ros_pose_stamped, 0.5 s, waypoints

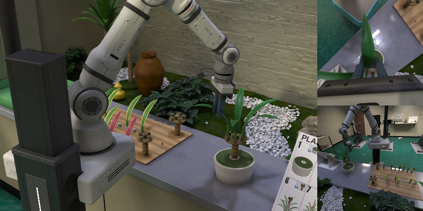R 435 -303 293, -7 8 -99, 75 66 0, 28. Base. Camera -988 -831 999, 80 44 -41, 47 -88 -2
pose: {position: {x: 0.4352, y: -0.3035, z: 0.2927}, orientation: {x: -0.412, y: -0.909, z: -0.024, w: 0.049}}
gripper: {position: 0.0281}
base: {forward: 0.0000, left: 0.0000, turn_left: 0.000}

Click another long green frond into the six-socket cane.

pose: {position: {x: 0.4359, y: -0.3025, z: 0.2820}, orientation: {x: -0.412, y: -0.909, z: -0.024, w: 0.049}}
gripper: {position: 0.0001}
